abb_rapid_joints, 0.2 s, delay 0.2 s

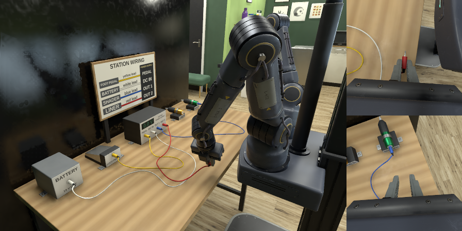R joints -14 22 -42 107 8 19 -19, 499 -395 975, 46 -12 -88, -25 -97 0, 24. L joints 73 16 40 140 -7 30 -113, 244 238 886, 4 -46 -89, -100 -9 0, 11. Torso joints 529. Base. Camera -54 914 1398, 53 -75 -39, -82 -57 -1
T_ROB_R: MoveAbsJ [-13.6,22.3,-42.5,107.4,7.7,19.3,-18.9], vmax, fine, tool0;
T_ROB_R: g_MoveTo 24.3;
T_ROB_L: MoveAbsJ [73.2,16.4,40.4,140.2,-6.8,29.6,-113.2], vmax, fine, tool0;
T_ROB_L: g_MoveTo 10.6;
Set_torso [529.3];
Set_base [0.0,0.0,0.0];

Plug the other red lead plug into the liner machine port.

T_ROB_R: MoveAbsJ [-13.6,22.3,-42.5,107.4,7.8,19.3,-19.0], vmax, fine, tool0;
T_ROB_L: MoveAbsJ [71.2,16.0,40.7,140.8,-5.6,28.2,-110.2], vmax, fine, tool0;
T_ROB_L: g_MoveTo 0.3;
